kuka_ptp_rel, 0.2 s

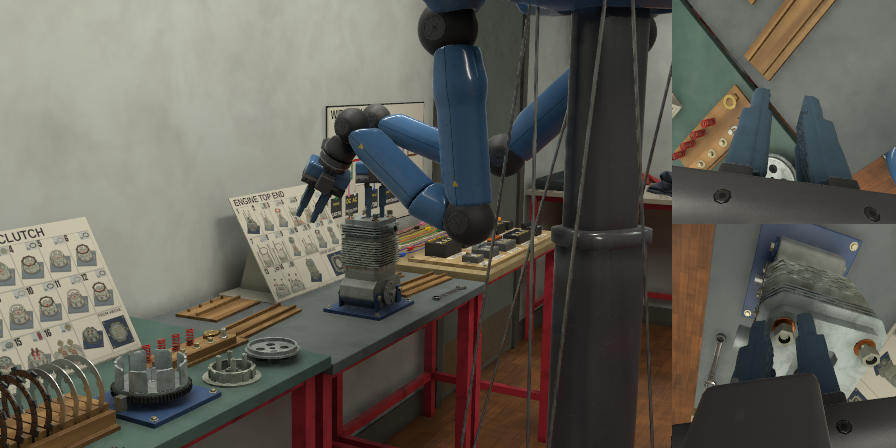R joints -42 38 72 0 -110 -111, 501 159 1034, 0 0 -100, 46 89 0, 21. L joints 31 -14 143 0 -98 126, 364 390 1066, 44 27 -85, -28 -86 -42, 22. Torso joints 782. Base. Camera -1344 1064 1349, 90 -39 -17, -40 -92 0

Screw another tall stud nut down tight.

R: PTP_REL {A1 0.03, A2 0.01, A3 -0.09, A4 0.00, A5 0.08, A6 -0.03}
R: GRIP(0.0)
